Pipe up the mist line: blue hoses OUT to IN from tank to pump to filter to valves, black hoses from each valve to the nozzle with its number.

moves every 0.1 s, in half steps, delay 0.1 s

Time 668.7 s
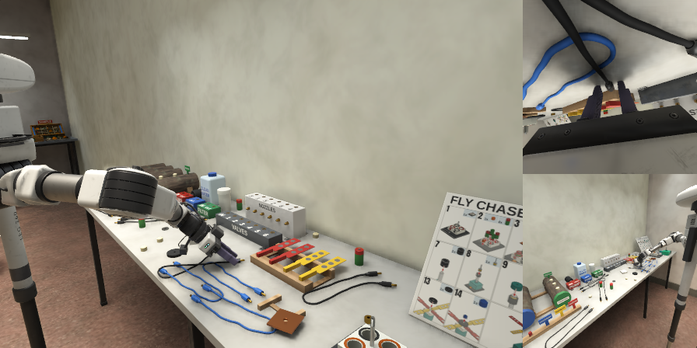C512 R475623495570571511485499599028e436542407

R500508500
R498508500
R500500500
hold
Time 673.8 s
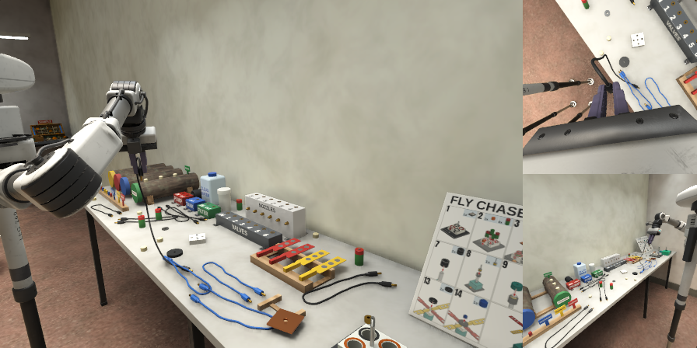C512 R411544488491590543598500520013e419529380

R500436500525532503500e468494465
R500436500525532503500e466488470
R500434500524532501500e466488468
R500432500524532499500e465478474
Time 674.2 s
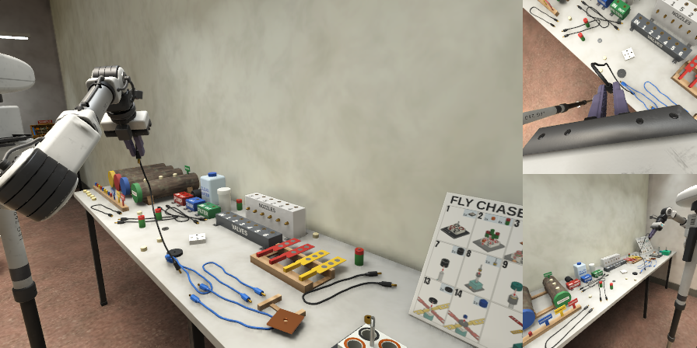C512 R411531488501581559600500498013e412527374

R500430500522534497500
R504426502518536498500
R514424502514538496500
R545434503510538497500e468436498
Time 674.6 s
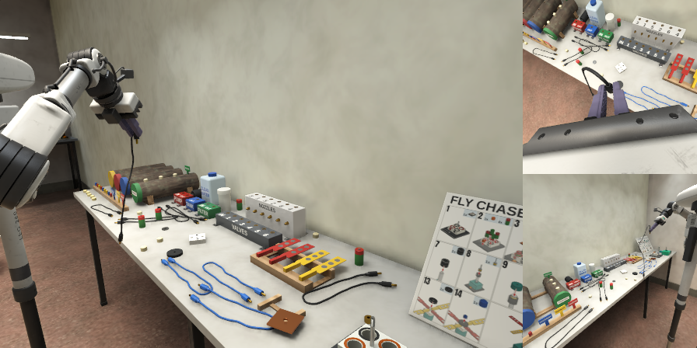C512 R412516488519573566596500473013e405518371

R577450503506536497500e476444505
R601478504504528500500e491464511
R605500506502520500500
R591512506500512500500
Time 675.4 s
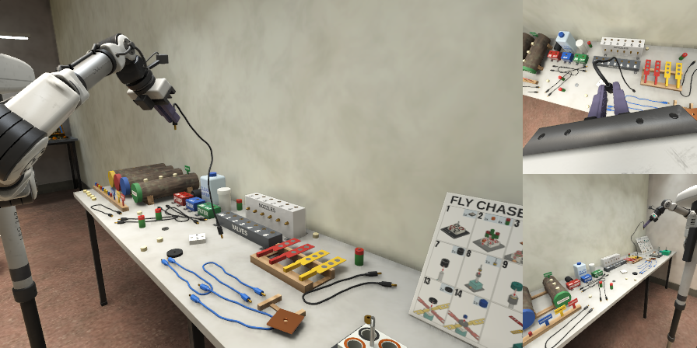C512 R439512490534571562588501452013e406511374

hold
R500500500
hold
hold
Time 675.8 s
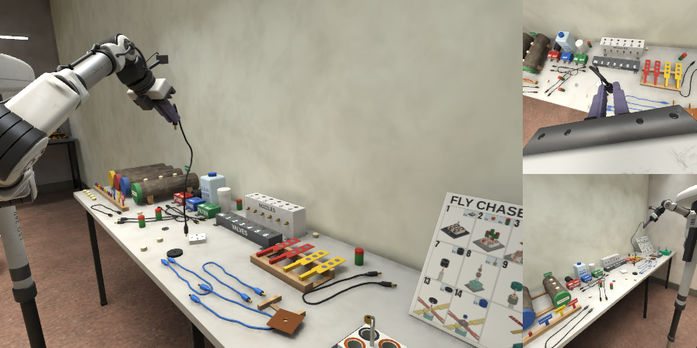C512 R439512490534571562588500452013e406511374

hold
hold
hold
hold
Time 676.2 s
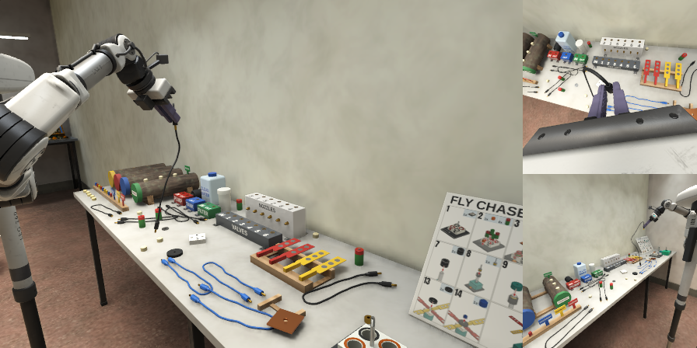C512 R439512490534571562588500452013e406511374

hold
hold
hold
hold
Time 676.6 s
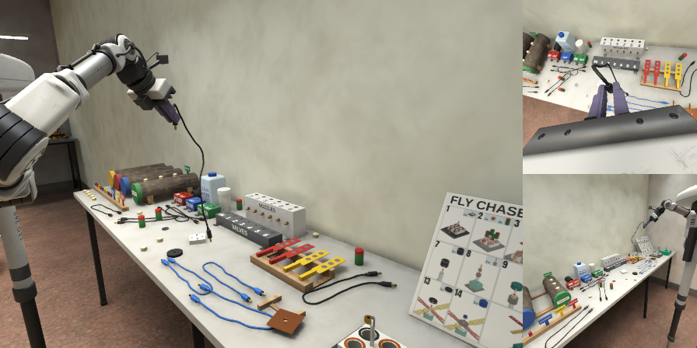C512 R439512490534571562588500452013e406511374

hold
hold
hold
hold
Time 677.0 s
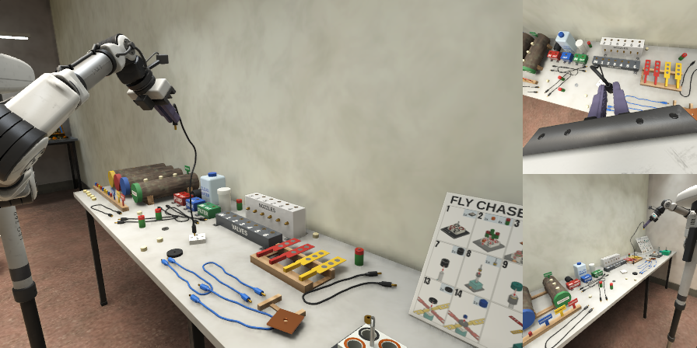C512 R439512490534571562588500452013e406511374

hold
hold
hold
hold
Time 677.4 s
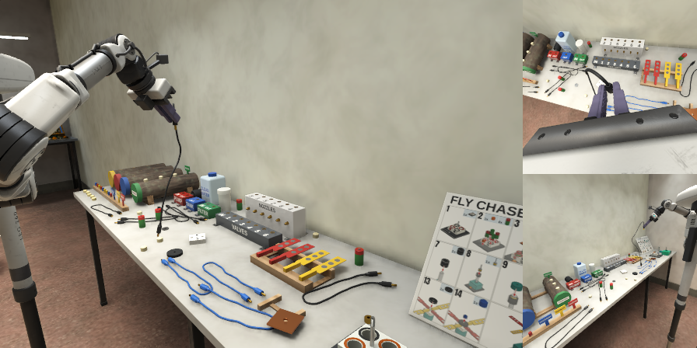C512 R439512490534571562588500452013e406511374

hold
hold
hold
hold
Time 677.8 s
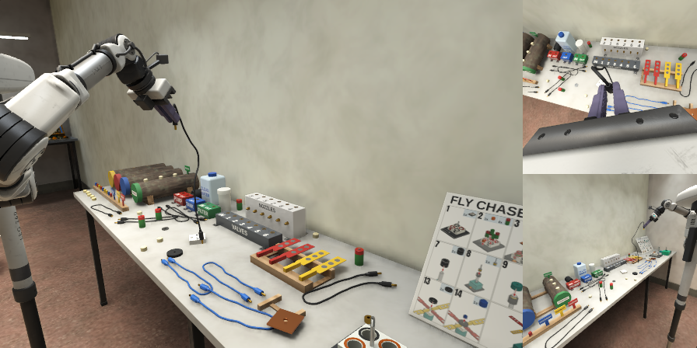C512 R439512490534571562588500452013e406511374

hold
hold
hold
hold
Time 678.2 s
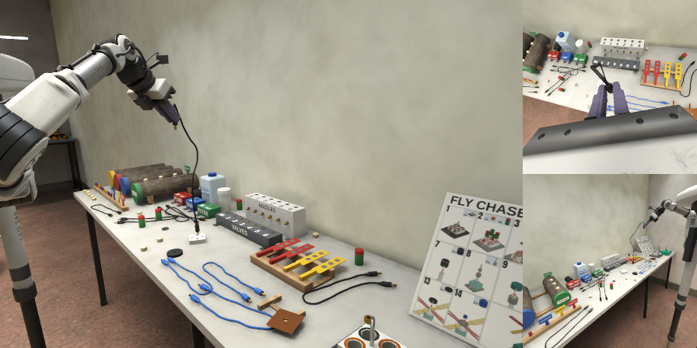C512 R439512490534571562588500452013e406511374

hold
hold
hold
hold
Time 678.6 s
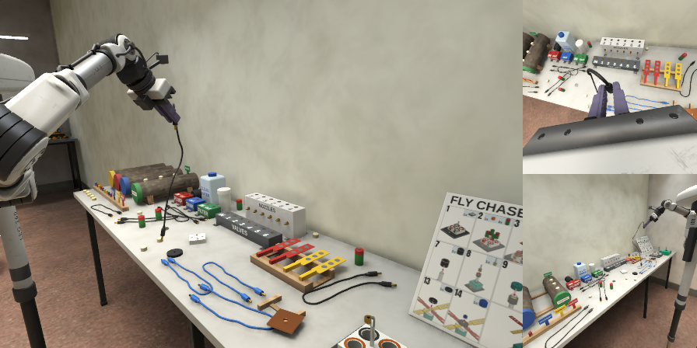C512 R439512490534571562588500452013e406511374

hold
hold
hold
hold
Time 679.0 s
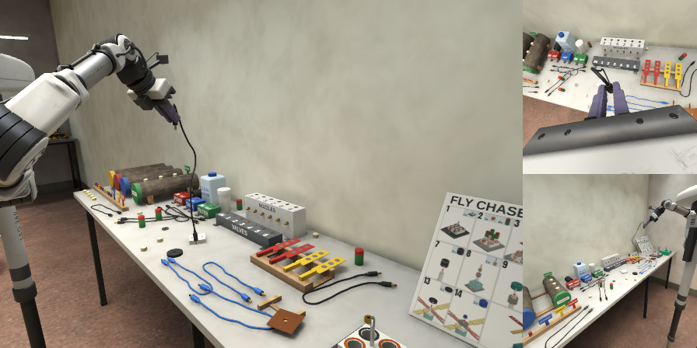C512 R439512490534571562588500452013e406511374

hold
hold
hold
hold
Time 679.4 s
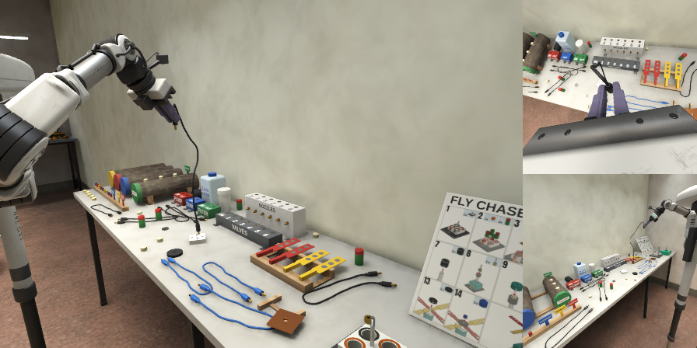C512 R439512490534571562588500452013e406511374

hold
hold
hold
hold
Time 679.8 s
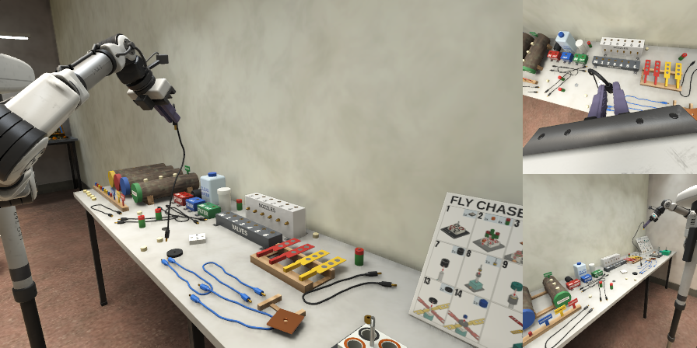C512 R439512490534571562588500452013e406511374

hold
hold
hold
hold
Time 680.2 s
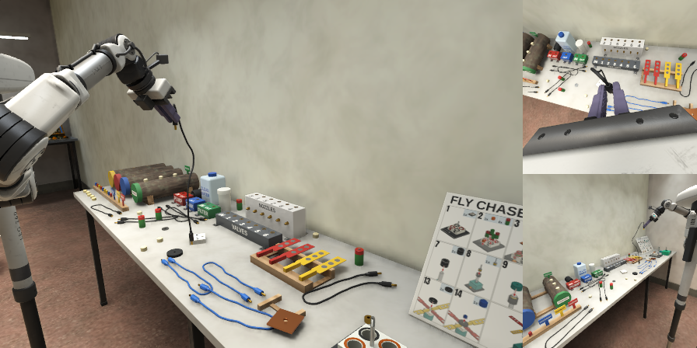C512 R439512490534571562588500452013e406511374

hold
hold
hold
hold
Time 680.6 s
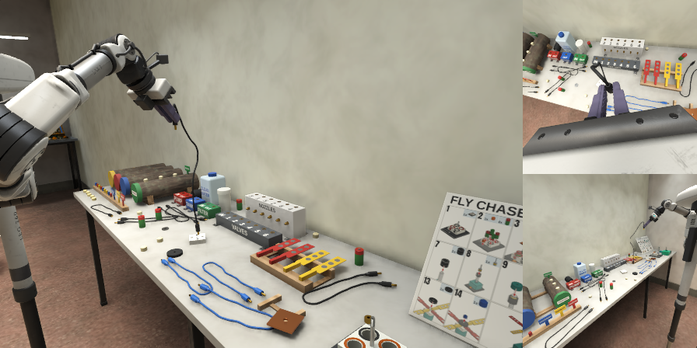C512 R439512490534571562588500452013e406511374

hold
hold
hold
hold
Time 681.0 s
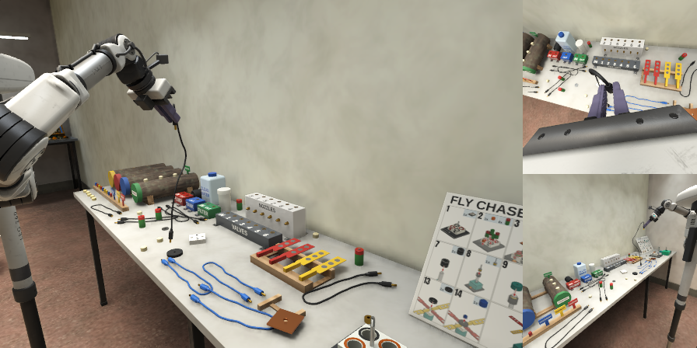C512 R439512490534571562588500452013e406511374

hold
hold
hold
hold
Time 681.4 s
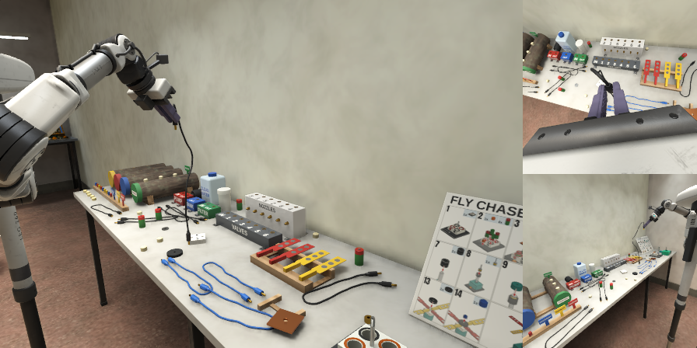C512 R439512490534571562588500452013e406511374

hold
hold
hold
hold
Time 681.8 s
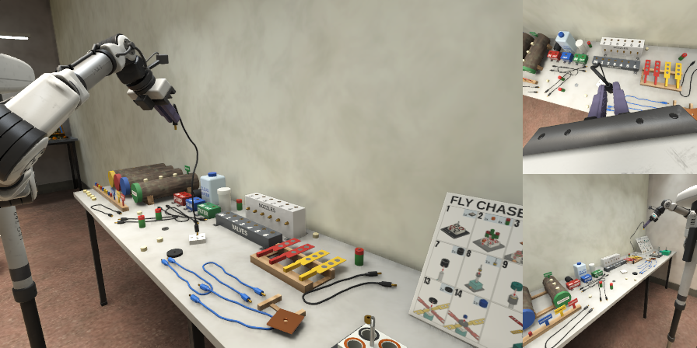C512 R439512490534571562588500452013e406511374

hold
hold
hold
hold
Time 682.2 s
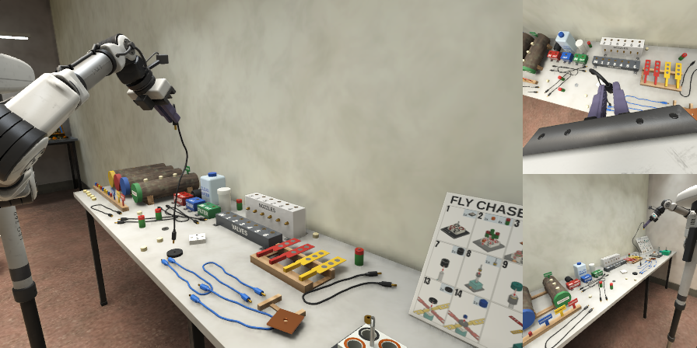C512 R439512490534571562588500452013e406511374

hold
hold
hold
hold
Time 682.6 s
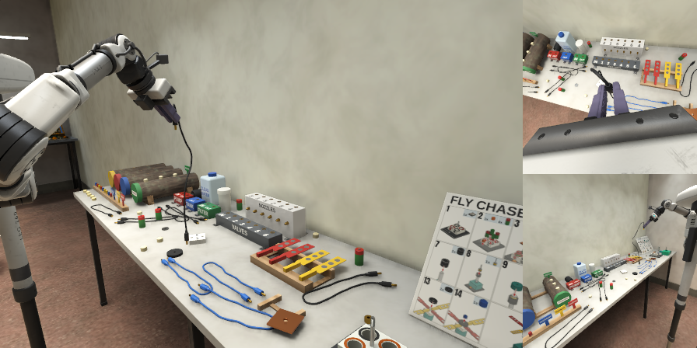C512 R439512490534571562588500452013e406511374

hold
hold
hold
hold
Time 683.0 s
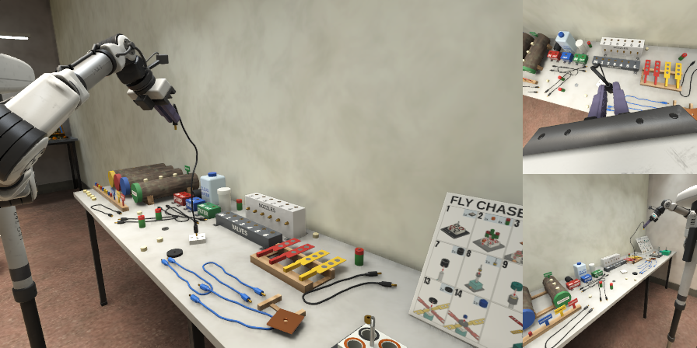C512 R439512490534571562588500452013e406511374

hold
hold
hold
hold
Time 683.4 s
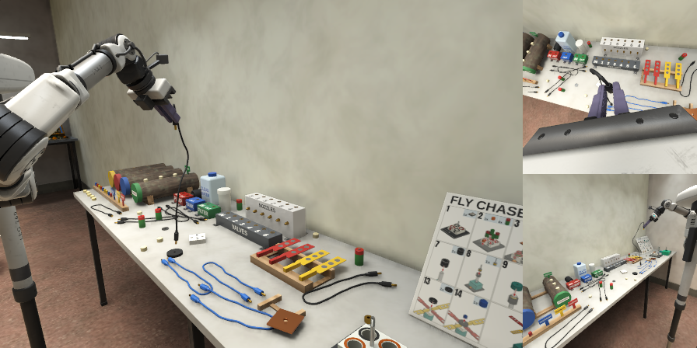C512 R439512490534571562588500452013e406511374

hold
hold
hold
hold
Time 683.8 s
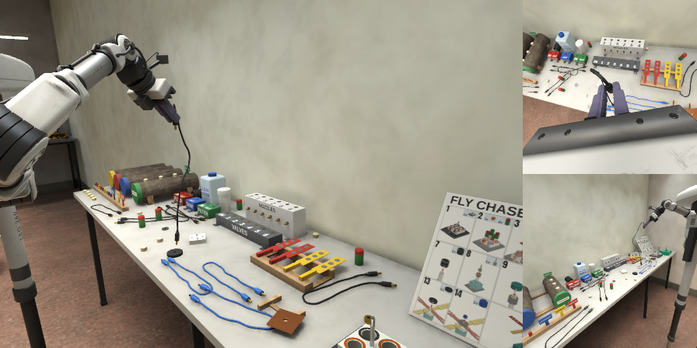C512 R439512490534571562588500452013e406511374

hold
hold
hold
hold
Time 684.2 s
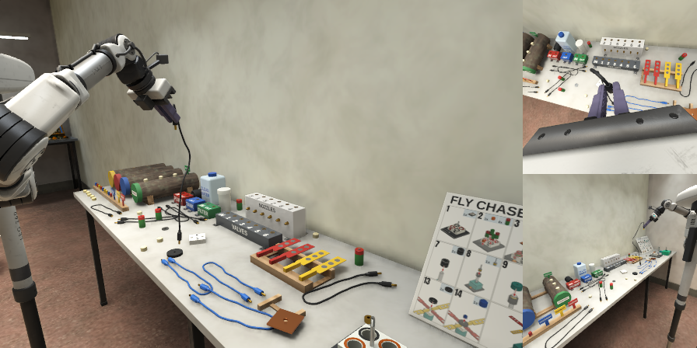C512 R439512490534571562588500452013e406511374

hold
hold
hold
hold
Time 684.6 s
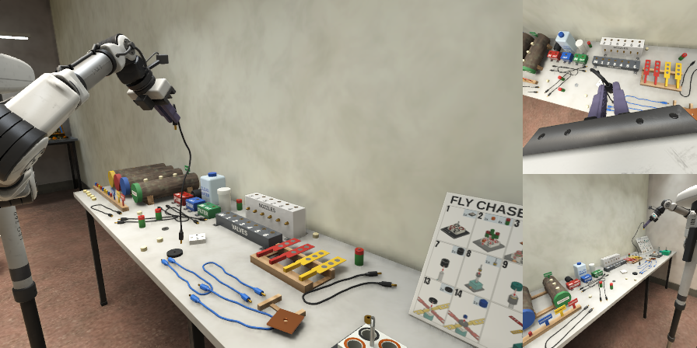C512 R439512490534571562588500452013e406511374

hold
hold
hold
hold
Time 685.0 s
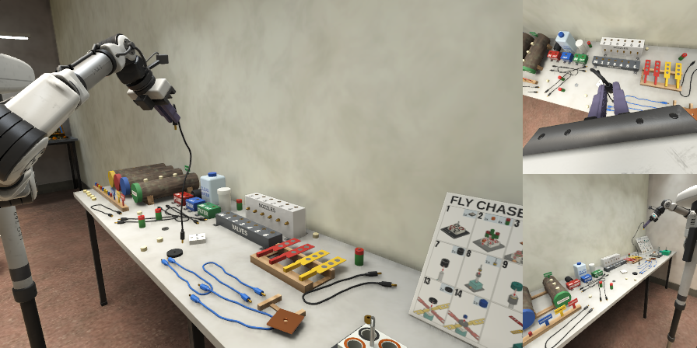C512 R439512490534571562588500452013e406511374

R500520500e495506493
R500544500e492516487
R500572500e494534481
R502592500e496544480
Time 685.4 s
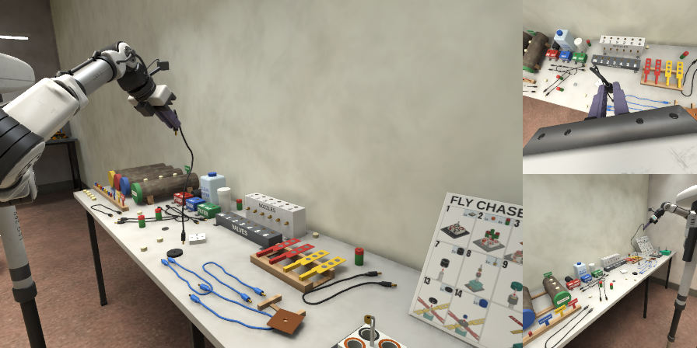C512 R439519490534571562588500452013e405514372

R511604507e502548484
R524606513e511546495
R543598525e525536511
R560588535
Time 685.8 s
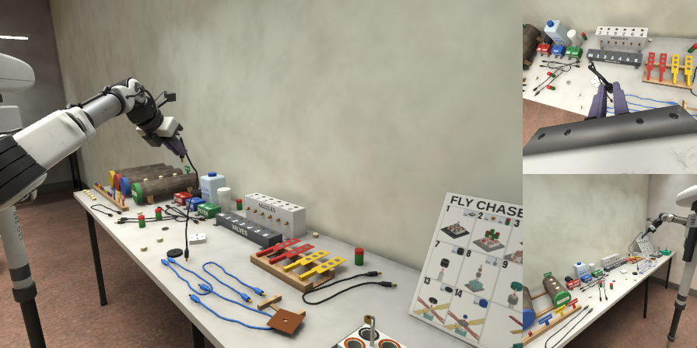C512 R444540493533571562588501452013e407523371

R571580540
R576576544
R578574543e547528541
R578574543e545528543
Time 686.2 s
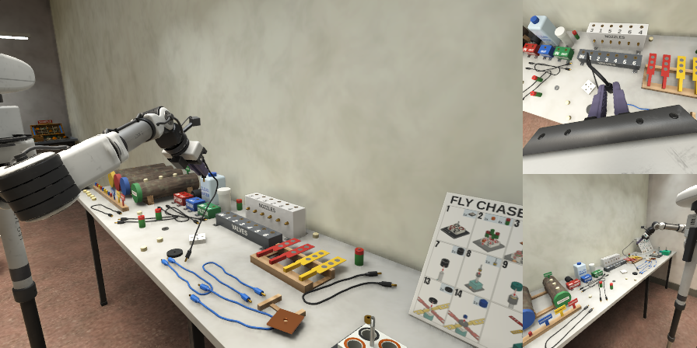C512 R458556501533571562588501452013e417530378

R577574541e544532545
R576574544
R578574543
R578574543
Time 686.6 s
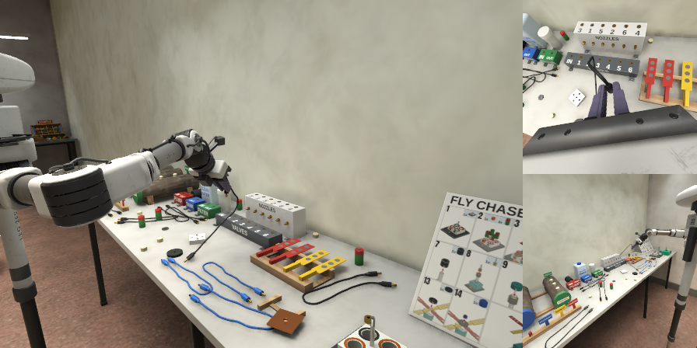C512 R473571510533571562588501452013e425538388

R578572543e537538558
R578572543e533536557
R578572543e531534561
R578574543
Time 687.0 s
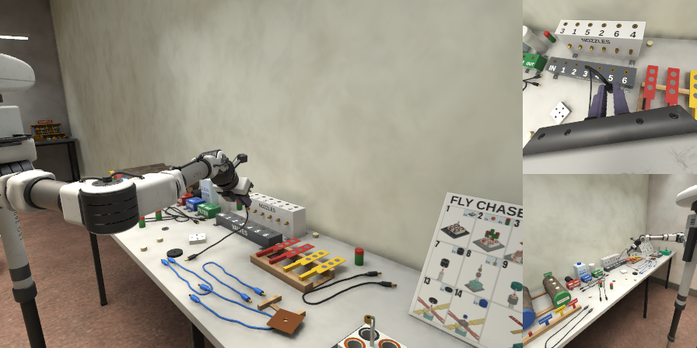C512 R488586519533571562588501452013e432545399

R573568542
R567562537
R554548528
R541536519
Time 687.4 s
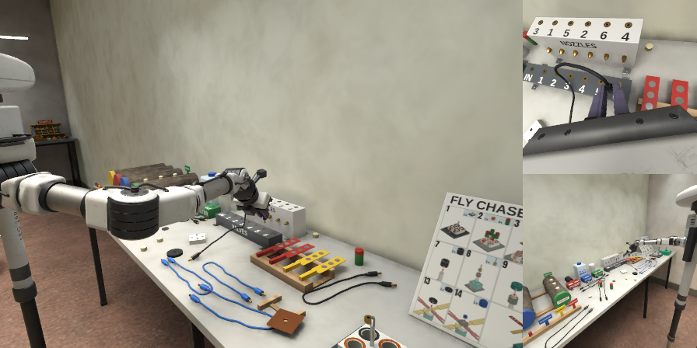C512 R501599527533571562588501452013e437554411

R523518511500500498500
hold
hold
hold
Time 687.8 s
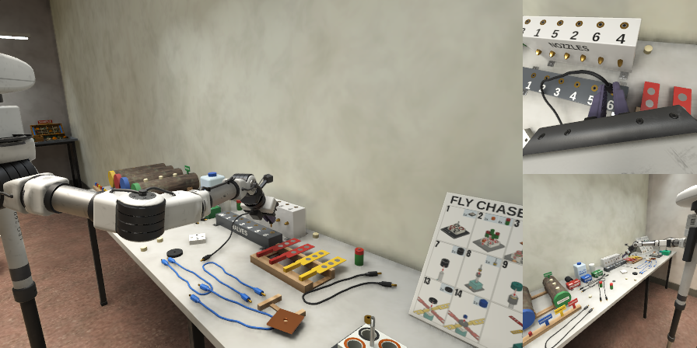C512 R504602528534571562588500452013e437555414

hold
hold
R504510502
R506520503e501504506
R504524504
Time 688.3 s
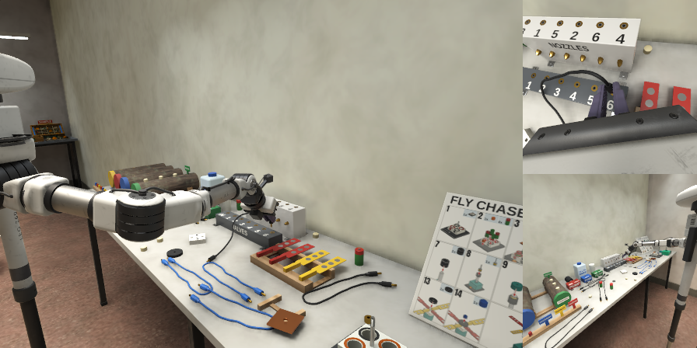C512 R505603528534571562588500452013e437556415

R500518502
R500514502
R500512500
R500510500
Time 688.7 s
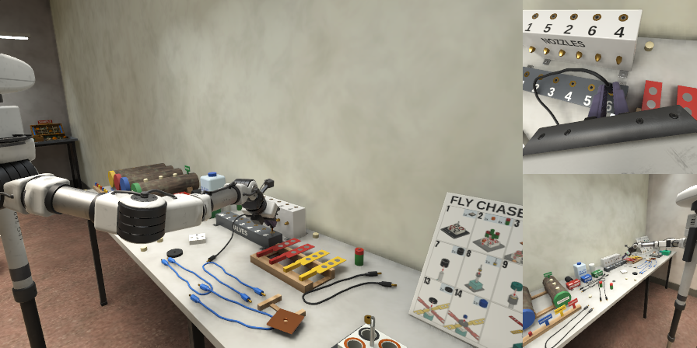C512 R505606529534571562588500452013e437557416

R500510500
R500510500
R500512500
R500510498498502502500
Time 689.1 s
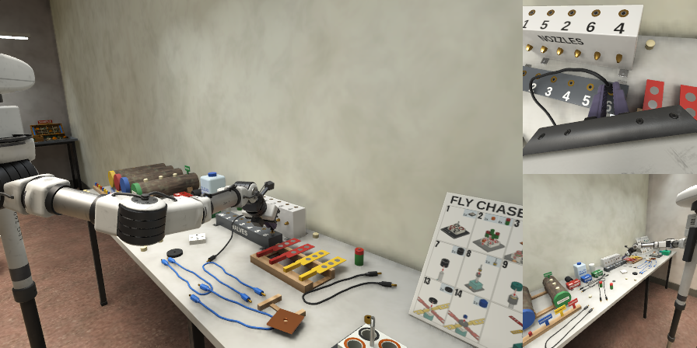C512 R505608529534570563588500452013e437558416

hold
R500510498498500502500
hold
hold
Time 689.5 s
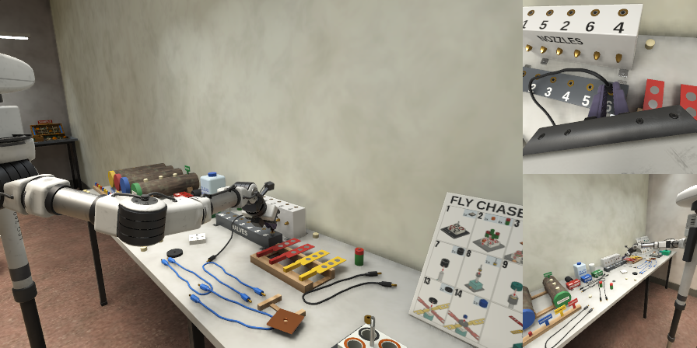C512 R505608529534570563588501452013e437559416

hold
R500520498496500502500
R500532498494500503500
R500542498493502505500
R500548496491502505500
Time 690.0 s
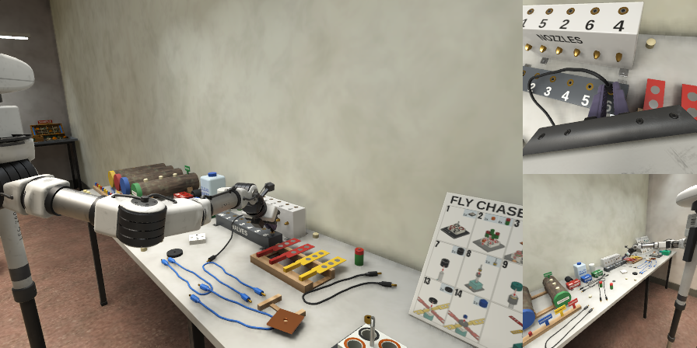C512 R505609529534570563588501452013e437559416

R500554496
R500556496489500505500e504504516
R500556496489500507500e504502516
hold
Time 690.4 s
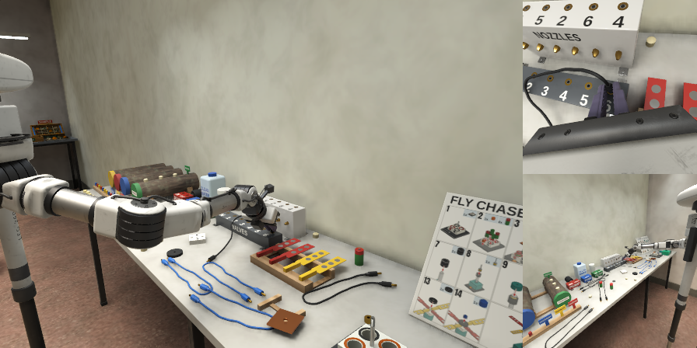C512 R505610529534570562588500452013e437560417

hold
hold
R500534496493500505500
R500520498495500505500
R500506498496502502500
